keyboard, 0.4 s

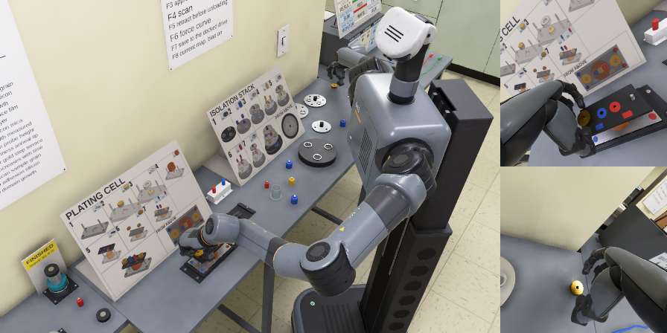R 403 1131 1867, 0 100 0, -33 0 94, 24, tips 17 19 108, 26 74 109, 6 44 75, -13 40 67. L -151 1104 846, 1 100 0, 87 -1 -49, 22, tips 18 -20 107, 26 -73 109, 6 -44 75, -13 -40 67. Base. Camera 1167, 0 67 75, 100 0 0

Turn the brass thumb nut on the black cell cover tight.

R> x1 L> d2 r1 s2 q42
